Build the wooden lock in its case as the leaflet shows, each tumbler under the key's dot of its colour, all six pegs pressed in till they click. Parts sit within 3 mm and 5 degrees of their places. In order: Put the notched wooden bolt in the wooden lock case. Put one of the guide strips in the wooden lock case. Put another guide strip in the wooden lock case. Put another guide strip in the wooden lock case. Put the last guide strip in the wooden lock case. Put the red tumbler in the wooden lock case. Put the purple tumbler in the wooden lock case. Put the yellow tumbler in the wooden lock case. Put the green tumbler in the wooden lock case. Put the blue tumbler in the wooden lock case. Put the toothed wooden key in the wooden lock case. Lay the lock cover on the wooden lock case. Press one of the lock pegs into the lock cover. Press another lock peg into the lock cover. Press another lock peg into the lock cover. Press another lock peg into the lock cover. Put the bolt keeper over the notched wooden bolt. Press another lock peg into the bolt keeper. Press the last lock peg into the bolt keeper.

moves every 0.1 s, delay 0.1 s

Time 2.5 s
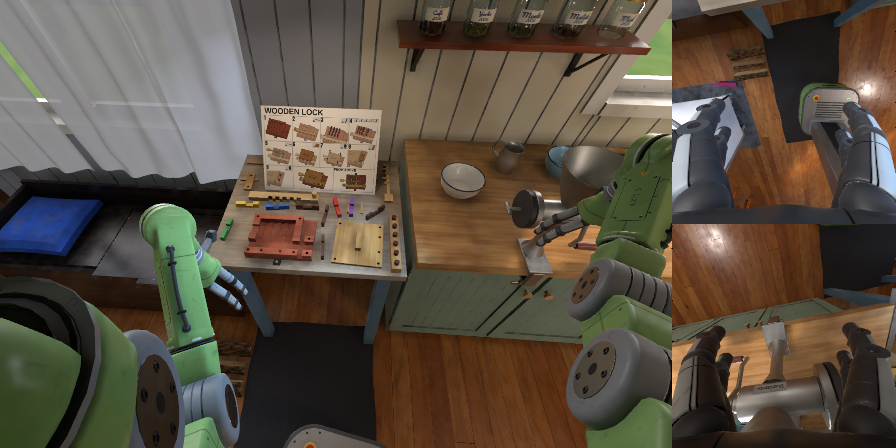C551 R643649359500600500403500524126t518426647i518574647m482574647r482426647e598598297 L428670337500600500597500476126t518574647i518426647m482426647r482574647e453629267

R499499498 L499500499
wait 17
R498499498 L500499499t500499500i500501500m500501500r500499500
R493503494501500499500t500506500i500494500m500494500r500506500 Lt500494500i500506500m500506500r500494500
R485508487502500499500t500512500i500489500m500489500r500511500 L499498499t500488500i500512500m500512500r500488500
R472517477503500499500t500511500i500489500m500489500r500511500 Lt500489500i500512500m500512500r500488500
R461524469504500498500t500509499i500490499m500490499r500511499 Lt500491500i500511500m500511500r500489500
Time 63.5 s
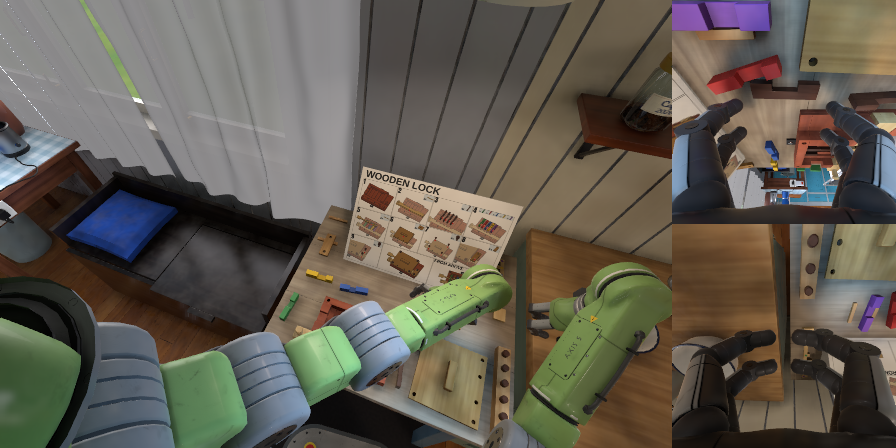C551 R621670314511599513407505537015t518485631i518516630m482515630r482484631e569643253 L554699335464592515460500408093t519555647i518446647m482446647r482554647e513615289

L496514500500501499500
L496512500
L498507500500500499500t500495500i500502500m500502500r500498500
L499503499t500493500i500508500m500508500r500492500
L498502498i500505500m500504500r500491500
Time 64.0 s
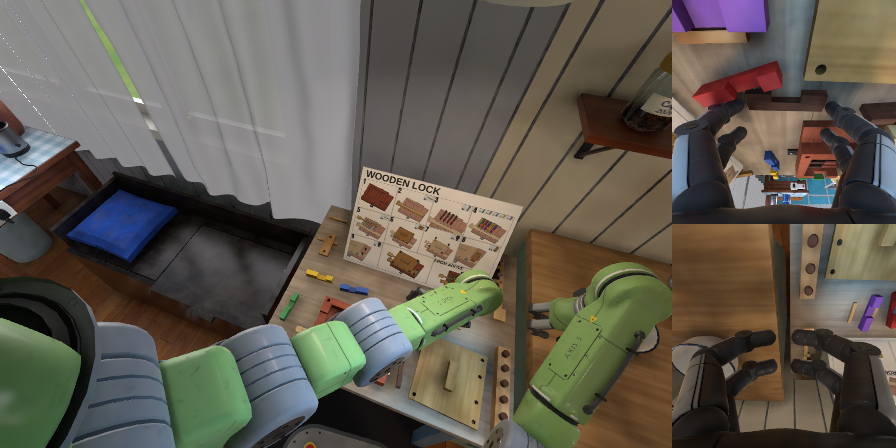C551 R621670314511599513407505537015t518485631i518516630m482515630r482484631e569643254 L553705336465592516460500408089t519552647i518447647m482447647r482553647e514615290

Lt500497500i500505500m500504500r500496500
Li500505500m500505500r500496500
Li500506500
Lt500497500
Lt500495501i500506501m500501500
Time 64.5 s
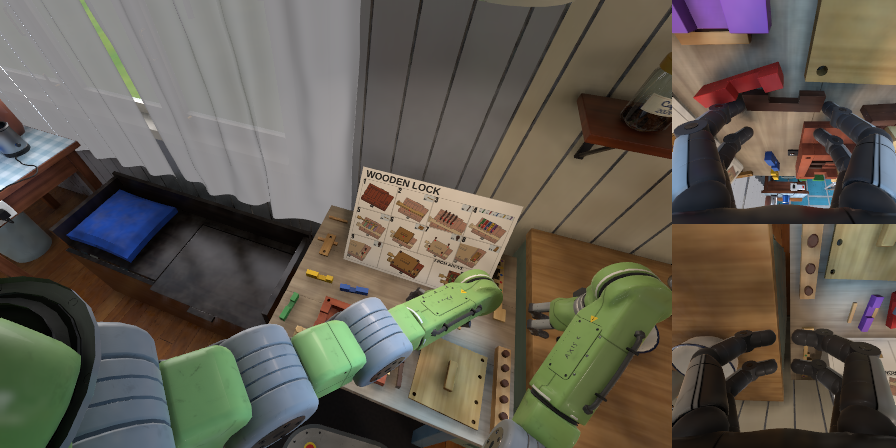C551 R621670314511599513407505537015t518485631i518516630m482515630r482484631e569643254 L553705336465592516460501408084t518549646i518449646m482455647r482545647e514615291

Lt500499501i500502501
Lt500494500i500510500m500508499r500492499
Lt500489499i500519499m500517498r500483498
Lt500484499i500525498m500522497r500479497
Lm500516498
Lt500484499i500525499m500509497r500491497
Lt500486499i500522499m500501498r500499498
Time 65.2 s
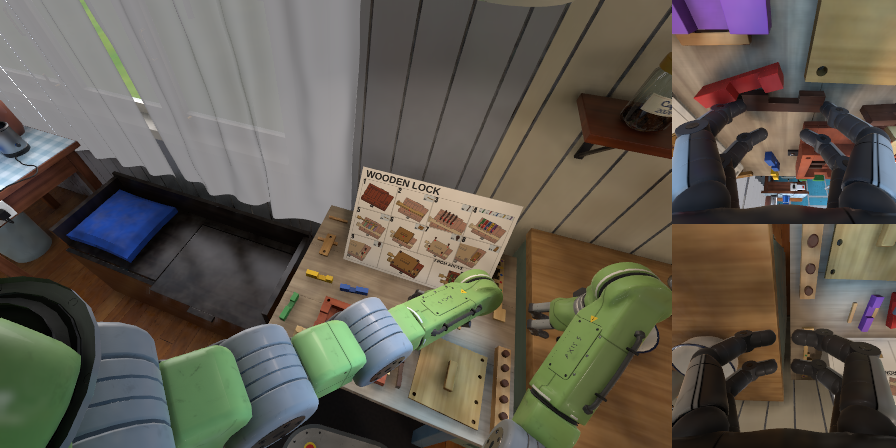C551 R621670314511599513407505537015t518485631i518516630m482515630r482484631e569643254 L553705336465592516460500408080t518547647i518451646m482475644r482526644e514615291

L495497498t500488499i500520499m500497499r500503499
L493491499t500489500i500518500m500494501r500506501
R498499499 L492479502t500491500i500515500m500493501r500507502
L488472504498500497500t500492500i500513500m500493501r500507502
L476478513494499488500t500492500m500494501r500505501
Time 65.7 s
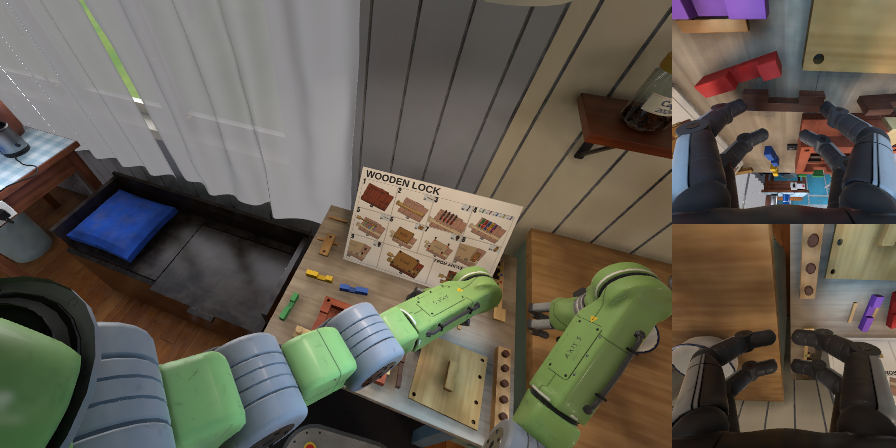C551 R621670314511599513407505537015t518485631i518516630m482515630r482484631e569643253 L551701336465592515460500408080t518547647i518451646m482473643r482528644e510617289

L463487522491498479500i500514500m500498501r500502500
L457494527489498474500t500491500i500515500m500501500r500499500
L457498528488498473500t500490499i500516499m500503499r500498499
L457500526488498472500t500489499i500517499r500497499
L456501522489498472500m500502499e459512506
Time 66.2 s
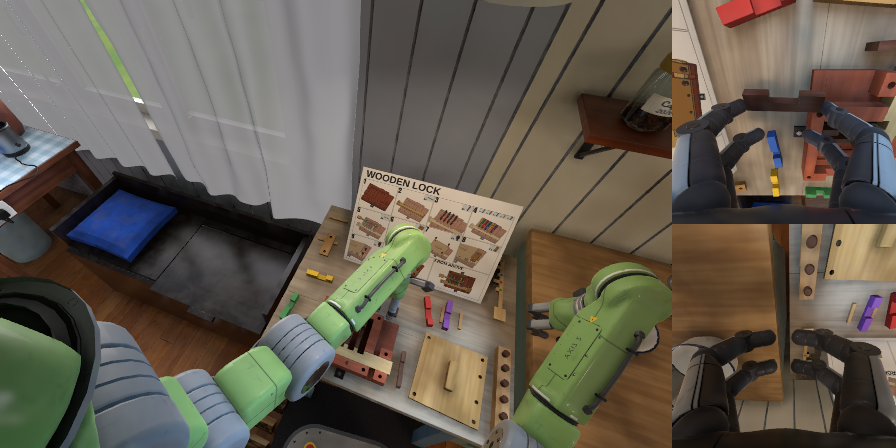C551 R621670314511599513407505537015t518485631i518516630m482515630r482484631e570643253 L535694347502600499462500407080t518547647i518451646m482469644r482531644e484627289

L454501514489499472500t500490500i500516500r500499500e462511503
L451500504489499471500t500491500i500514500m500498501r500502501e464509501
L447500494489499471500t500492500i500513500m500497501r500503501e466506498
L445500486489500472500i500512500m500496501r500504501e469505499
L446500482489500473500i500513500m500498500r500502500
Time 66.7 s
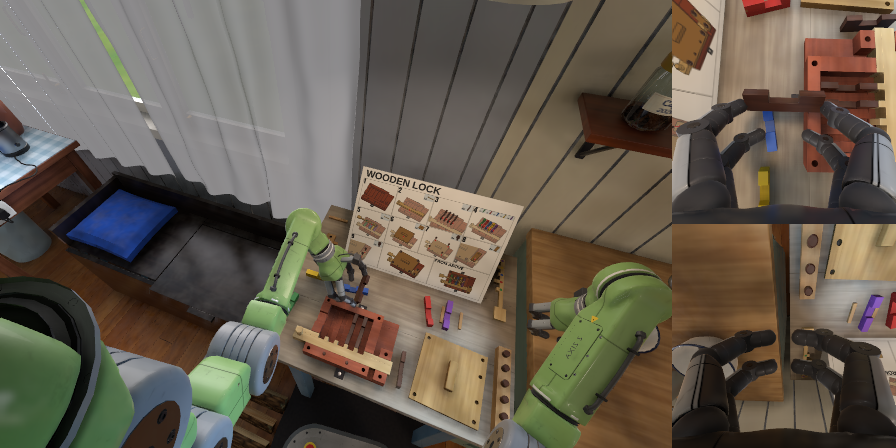C551 R621670314511599513407505537015t518485631i518516630m482515630r482484631e569643253 L511694352553582480464500407080t518547647i518451647m482469644r482531644e463632289

L450503481489500474500t500491500i500514500m500501500r500500499
L464512485492500480500i500515499r500498499
L480519489495501488500
L493518493497501495500
L500513496
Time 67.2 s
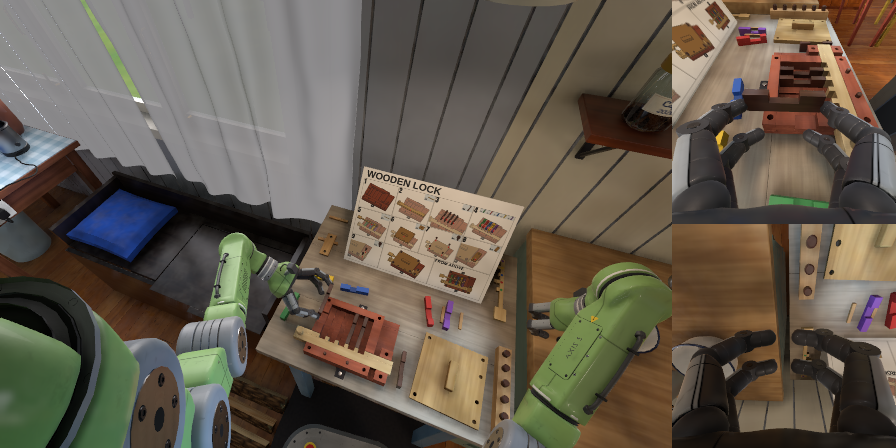C551 R621670314511598513407505537015t518485631i518516630m482515630r482484631e570643253 L490697344581550470465501406080t518548647i518452646m482469644r482531644e451633294

L502507497
hold
hold
hold
hold
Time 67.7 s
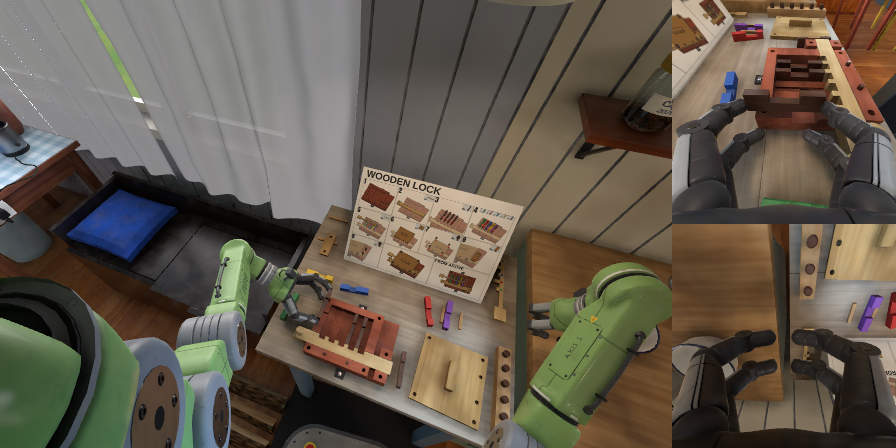C551 R621670314511599513407505537015t518485631i518516630m482515630r482484631e570643253 L490701343582549469465500406080t518548647i518452646m482469644r482531644e451634295

hold
hold
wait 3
L501499499i499513500
hold
L500499499
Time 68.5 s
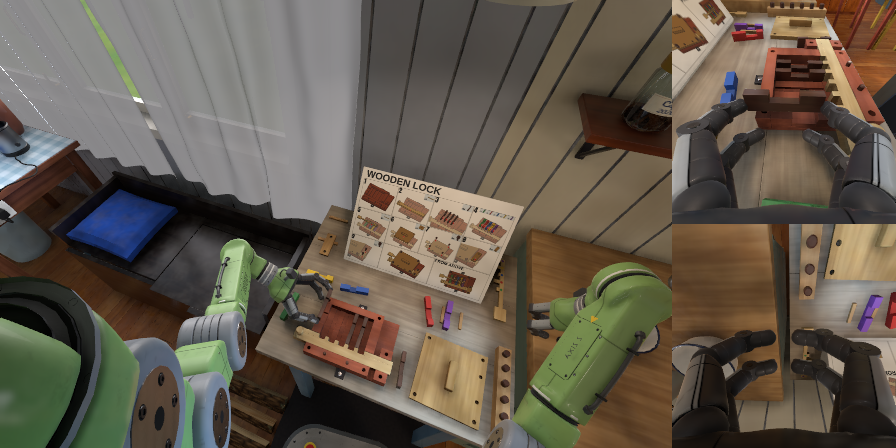C551 R621670314511599513407505537015t518485631i518516630m482515630r482484631e570643253 L490701343581549469465500406080t518548647i518452646m482469644r482531644e451634295

hold
L499500499i499514499
L500504498499500499500
L501507498499500498500
L500505499
Lt500493500i499510500
Lt500498500i500504500
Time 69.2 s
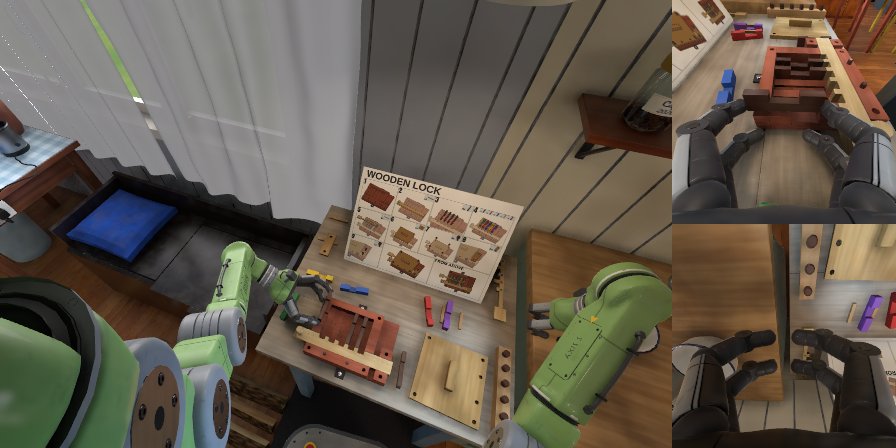C551 R621670314511599513407505537015t518485631i518516630m482515630r482484631e570643253 L491703343582547469465500406080t518548647i518452646m482469644r482531644e450634297

Lt500501500i500499500m500500501r500500501
Lt500501500i500499500m500499502r500501502
L500499499t500502500i500498500m500498503r500502503
Lt500502500i500498500m500497502r500503502
Lt500506500i500495500m500491502r500509502
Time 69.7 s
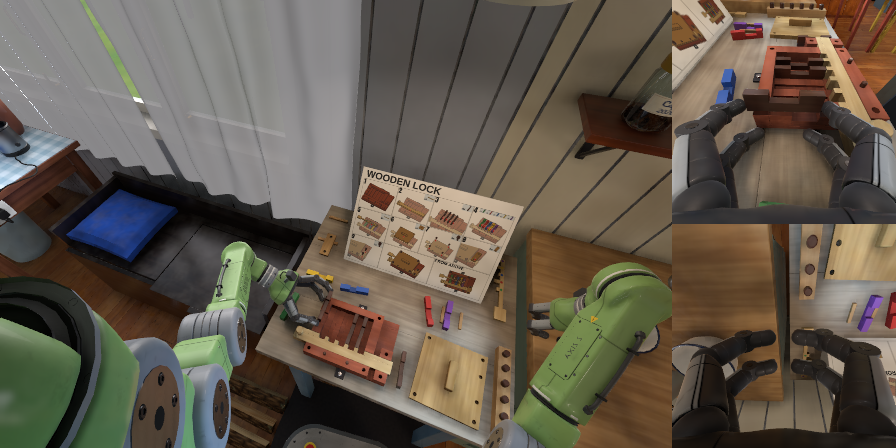C551 R621670314511599513407505537015t518485631i518516630m482515630r482484631e570643253 L491703343582548469465500406084t518549647i518449646m482468646r482532646e450634297

Li500495500m500483501r500516501
Lt500503500i500498500m500478499r500516500
Lm500478498r500513499
Lt500499500m500483497
Lm500495499r500505500
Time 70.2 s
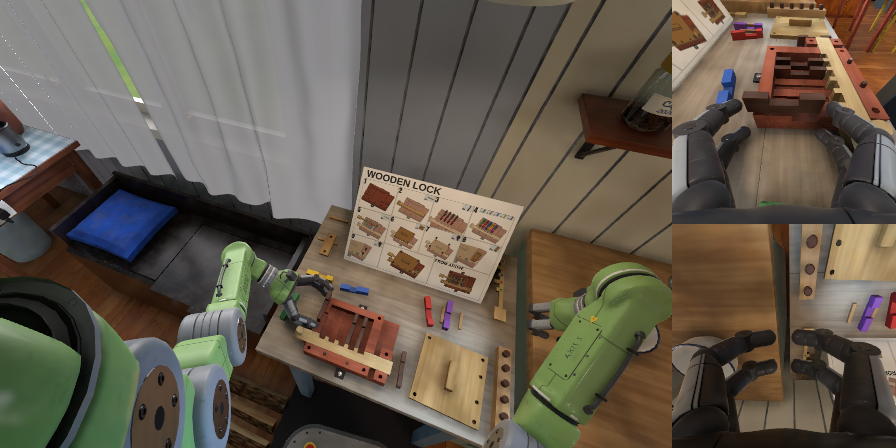C551 R621670314511599513407505537015t518485631i518516630m482515630r482484631e570643253 L491703343582548469465500406093t518555647i518445646m482444647r482550647e450634297

Lm500503500
Lm500506501
L500498499
L500490499
L500483499501499503500r500501499
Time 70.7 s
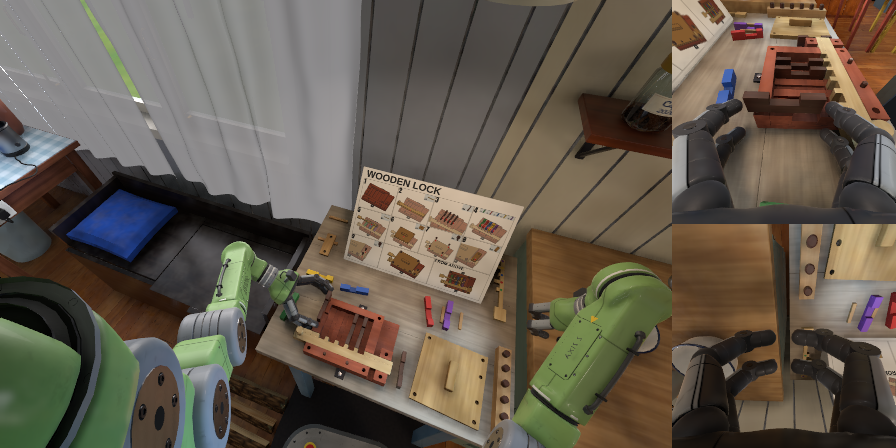C551 R621670314511599513407505537015t518485631i518516630m482515630r482484631e570643253 L491703343582548469465500406092t518554647i518446646m482445646r482554647e450634297

L503482498505496513500
L505483496508493524500
L507482494509491531500
L508482495509490535500
L508483496508490536500e511498471
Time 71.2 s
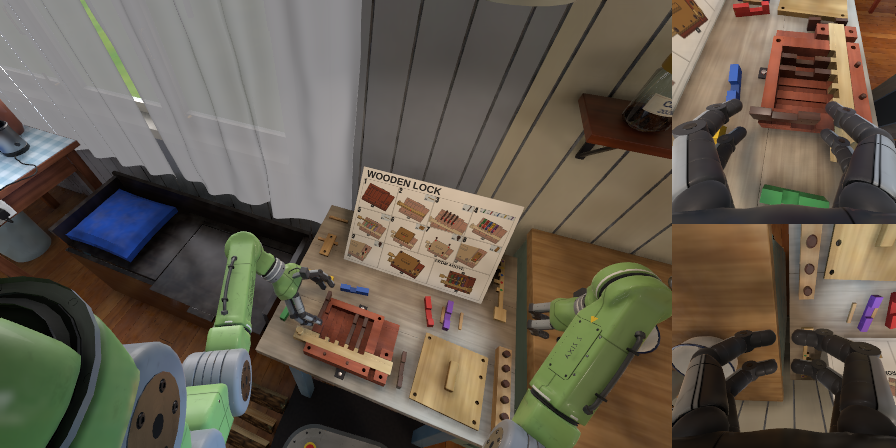C551 R621670314511599513407505537015t518485631i518516630m482515630r482484631e570643253 L492695342564574482474499404092t518554647i518446646m482446646r482554646e456634277

L508484498506489536500t500499500i500503500m500502500r500497500e510497485
L507486499505488534500t500493500i500508500m500508500r500491500e510495497
L506488499503488530500t500488497i500513496m500512497r500487496
L504493498501485520500i500513493m500512494r500487493
L501497498500481509500t500493496i500513488m500513488r500487487
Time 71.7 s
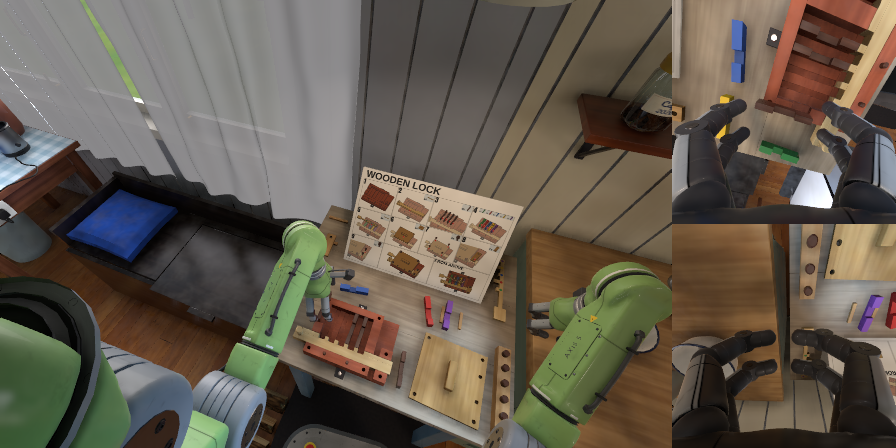C551 R621670314511599513407505537015t518485631i518516630m482515630r482484631e570643254 L494688342508600499495500400079t518547646i518453646m482452646r482547645e462632270

L499500499500480502500t500496496i500513488m500513487r500487488
L498500499500481500500t500493491i500511491m500512490r500489491
L498500499500481499500t500488488i500510495m500511495r500489496
L499500499500480499500i500509499m500509499r500491499
L500501499500480500500t500493495i500512500m500512500r500489500
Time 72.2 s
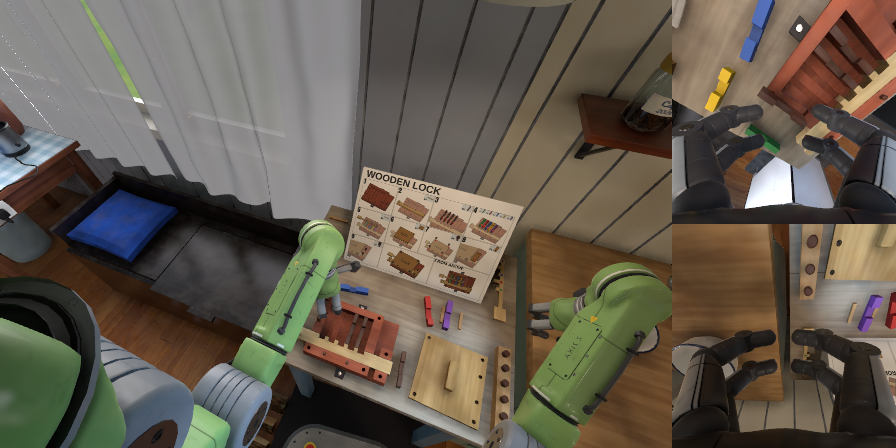C551 R621670314511599513407505537015t518485631i518516630m482515630r482484631e570643254 L495687342500600500531500405046t518534635i518472631m482472631r482527631e463630271

L500500499500480500500t500496499i500505500m500505500r500495500
L500500499500481500500t500496500i500505500m500506500r500495500
L499500499500481500500t500495500i500503500r500497500
L499500499500480500500t500493500
L499500499500480500500t500494500
